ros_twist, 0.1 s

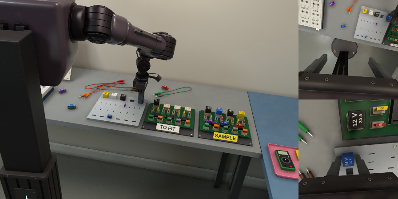R 489 -356 19, 0 0 -100, -99 13 0, 39. L 303 -52 415, 0 0 -100, 0 -100 0, 110. Base. Camera -820 -421 824, 85 1 -52, 5 -100 6

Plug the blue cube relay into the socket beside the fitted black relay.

right_twist: {linear: {x: 0.000, y: 0.000, z: 0.000}, angular: {x: 0.00, y: 0.00, z: 0.00}}
right_gripper: {position: 0.000}
left_twist: {linear: {x: 0.000, y: 0.000, z: 0.000}, angular: {x: 0.00, y: 0.00, z: 0.00}}
left_gripper: {position: 0.110}
cmd_vel: {linear: {x: 0.000, y: 0.000}, angular: {z: 0.00}}
